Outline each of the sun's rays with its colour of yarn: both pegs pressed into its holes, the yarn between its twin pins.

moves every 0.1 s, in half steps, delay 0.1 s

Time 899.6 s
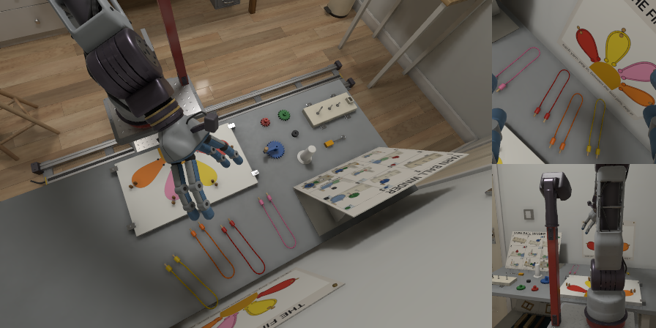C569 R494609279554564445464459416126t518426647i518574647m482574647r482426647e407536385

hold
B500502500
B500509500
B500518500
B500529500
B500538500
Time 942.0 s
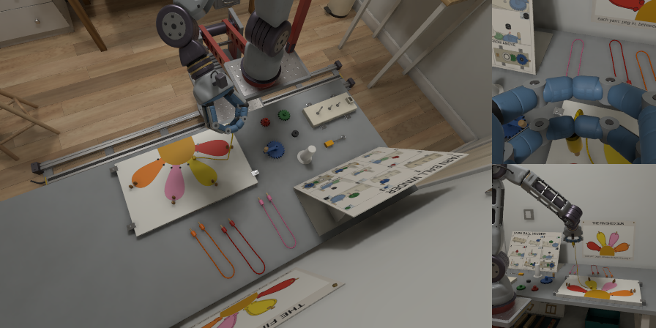C569 R503627320551560438423500436000t518494632i518505632m482507631r482493631e523536418

hold
R500500500
hold
hold
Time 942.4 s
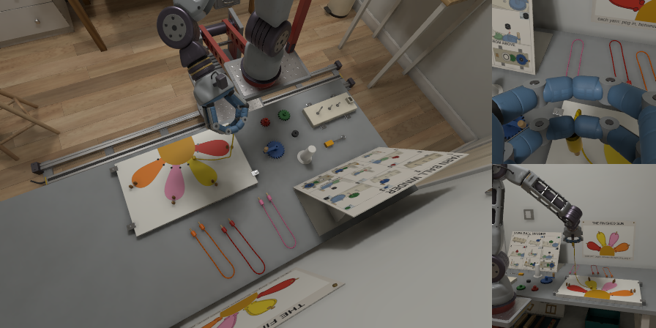C569 R503627320551560438423500436000t518494632i518505632m482507631r482493631e522536418

hold
hold
hold
hold
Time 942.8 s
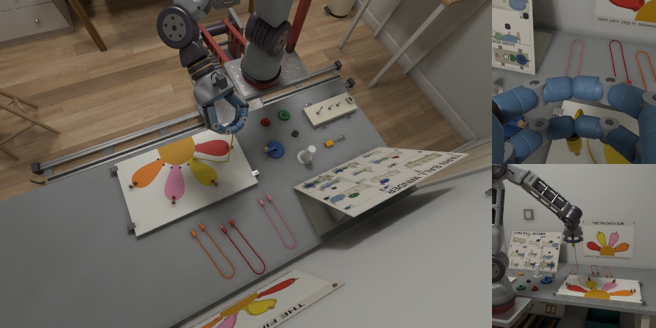C569 R503627320551560438423500436000t518494632i518505632m482507631r482493631e522536418

hold
hold
hold
hold
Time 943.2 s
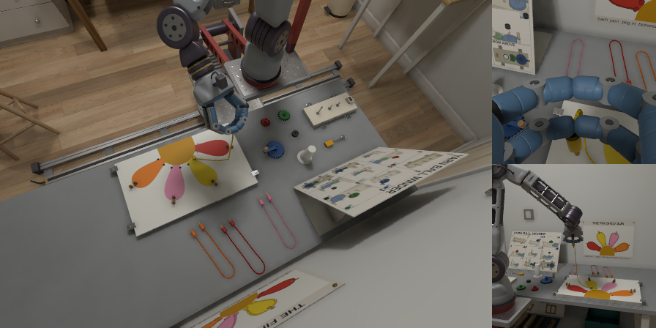C569 R503627320551560438423500436000t518494632i518505632m482507631r482493631e522536418

hold
hold
hold
hold
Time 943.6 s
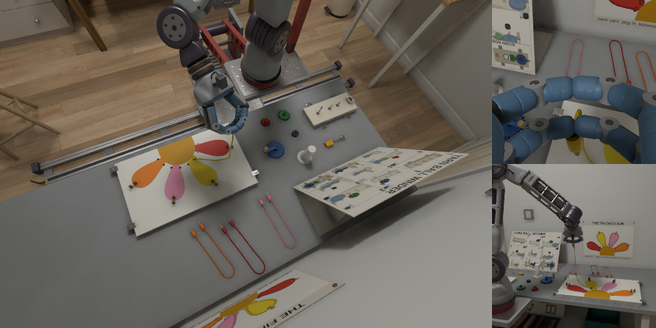C569 R503627320551560438423500436000t518494632i518505632m482507631r482493631e522536418

hold
hold
hold
R491508485499500498500
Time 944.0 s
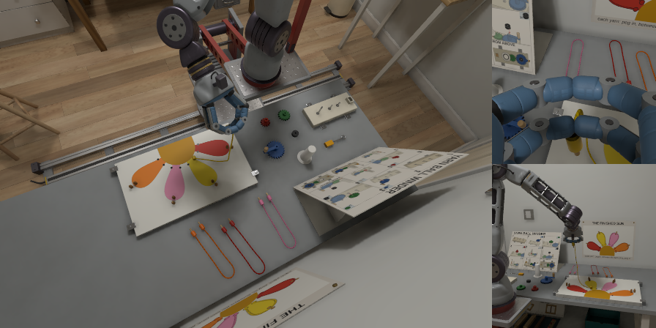C569 R503627320551560438423500436000t518494632i518505632m482507631r482493631e522536418

R479516468497500497500
R462530447494500496500
R450534435493500494500
R438542427492502493500
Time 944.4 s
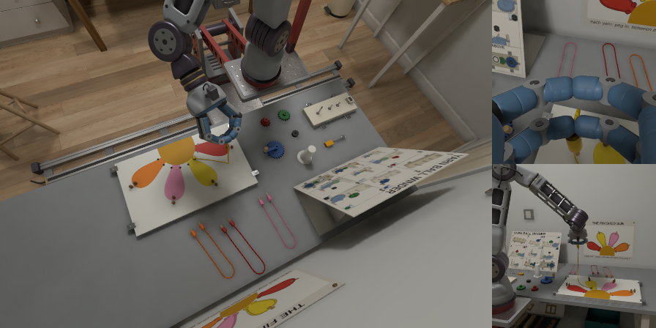C569 R498631313553557437423500436000t518494632i518505632m482507631r482493631e517538412

R431542433490502492500
R421544444490502492500
R417546455490500493500
R423560467490500493500
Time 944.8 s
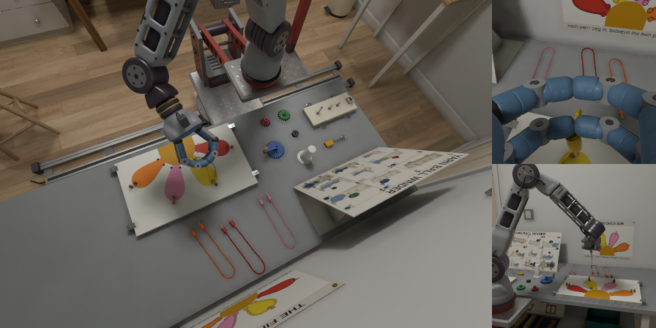C569 R483639300555550433423501436000t518494632i518505632m482507631r482493631e500545395

R440578475490500493500
R465594485490502492500
R487600495490502493500
R502598508490502493500
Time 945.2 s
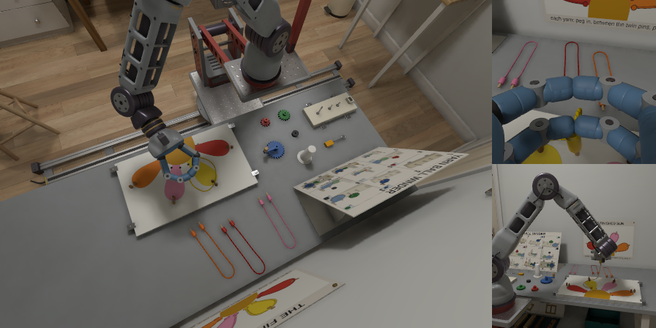C569 R473655295558542430423500436000t518494632i518505632m482507631r482493631e484557384

R506586522490500493500
R497562546492500493500
R484538565493500494500
R474524572494500496500
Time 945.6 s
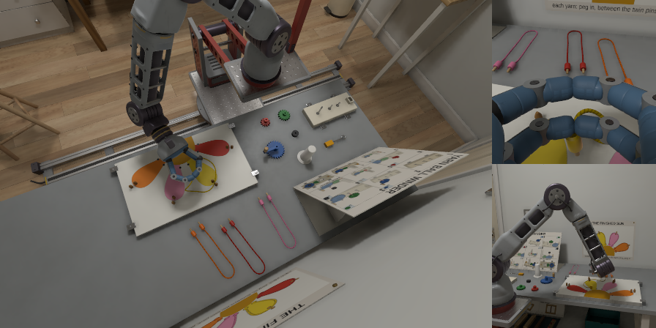C569 R473670301560534427423500437000t518494632i518505632m482507631r482493631e474567378

R475524565496500495500
R477524550
R483524534
R490516516
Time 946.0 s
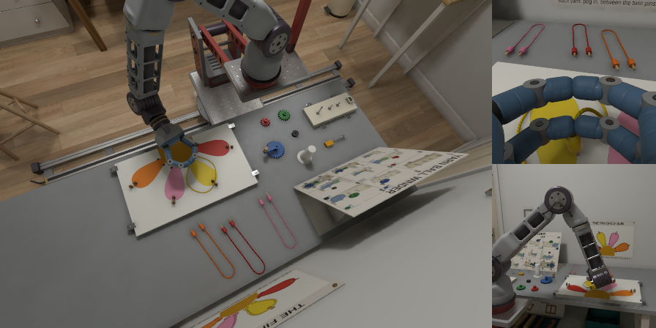C569 R468675313560531426422500437000t518494632i518505632m482507631r482493631e466571383

hold
hold
hold
hold
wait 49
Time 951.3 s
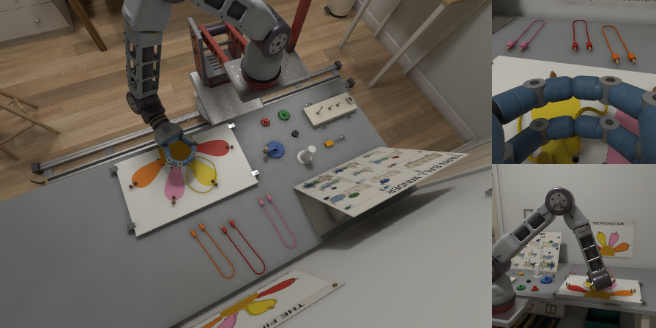C569 R467677315560531427423500437000t518494632i518505632m482507631r482493631e464572384

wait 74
R503506501
R503512503
R503514501498500501500
R500512500
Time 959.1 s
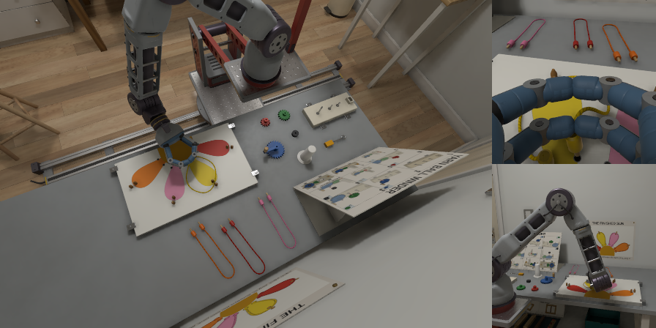C569 R467678315560531427423500437000t518494632i518505632m482507631r482493631e464572383

R500510500
R498510501
R496506502
R493502503
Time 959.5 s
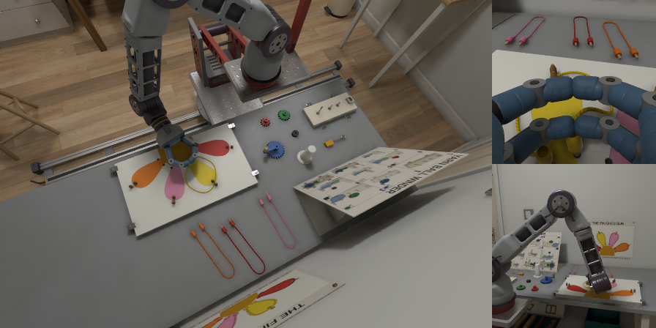C569 R467680315560531426423500437000t518494632i518505632m482507631r482493631e463574383

R491500504
R488500503
R493502503
R498506501
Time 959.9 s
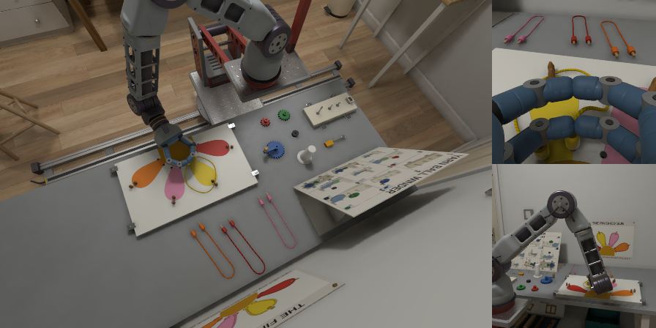C569 R465680316560531426423499437000t518494632i518505632m482507631r482493631e462575383

R500508500
R500510500
R500512500
R502512499
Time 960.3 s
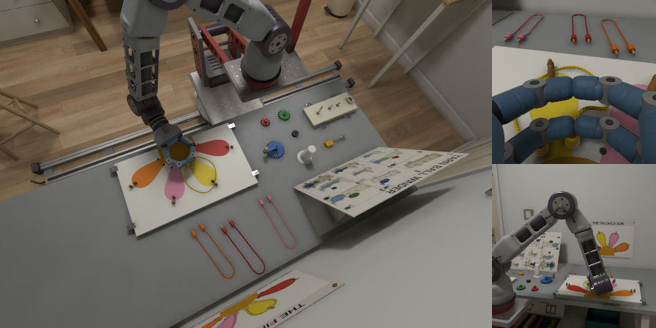C569 R465681316560531426423500437000t518494632i518505632m482507631r482493631e461575383

R500514500
R500516500
R499518498
R500516500
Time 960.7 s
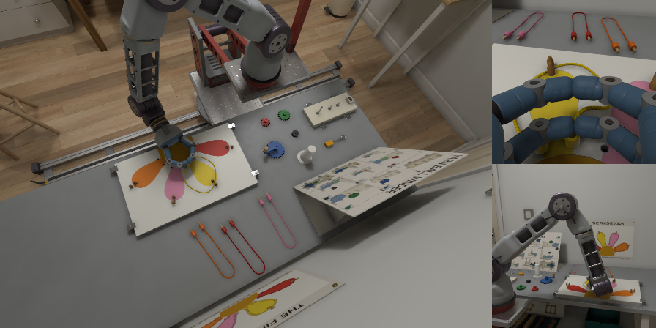C569 R465683316560531426423500437000t518494632i518505632m482507631r482493631e460577383

R500516500
R500514500
R500508500
R500502500
R500498500
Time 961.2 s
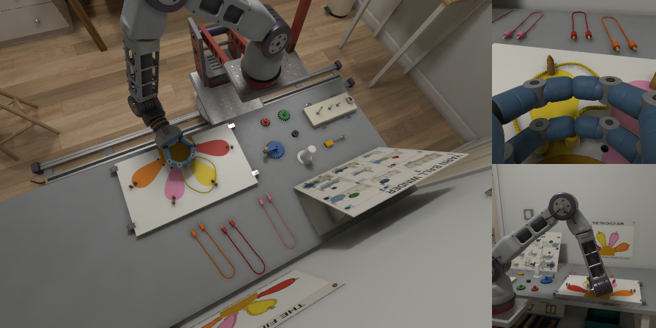C569 R465683316560531426423500437000t518494632i518505632m482507631r482493631e460576383

R500496500
hold
hold
R500498500500500500500
hold
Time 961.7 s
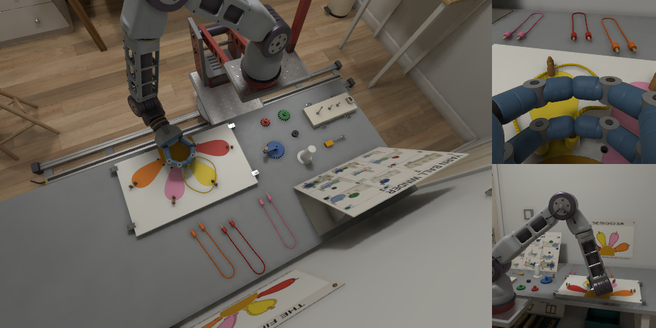C569 R465682316560531426423500437000t518494632i518505632m482507631r482493631e461576383

hold
hold
hold
hold
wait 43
